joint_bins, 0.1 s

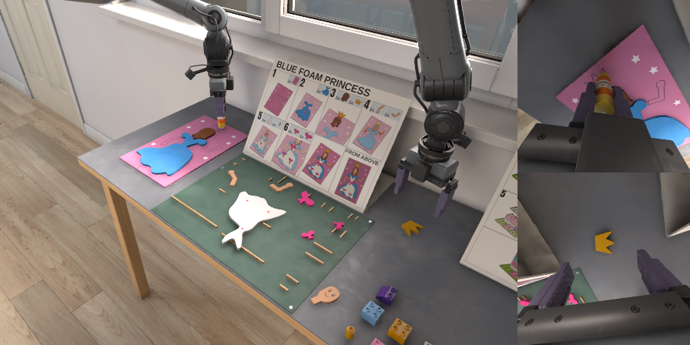R joints 32 90 -105 75 -16 14 -64, 122 -711 808, 0 -1 -100, -50 -87 0, 94. L joints 57 -8 -103 57 -65 -23 83, 385 -81 786, 0 0 -100, -94 -34 0, 26. Torso joints 534. Base. Camera -641 -607 1391, 75 28 -60, 36 -93 0

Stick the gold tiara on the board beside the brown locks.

127 127 128 126 129 129 141 157 127 127 128 126 129 128 127 41 128 128 128 128
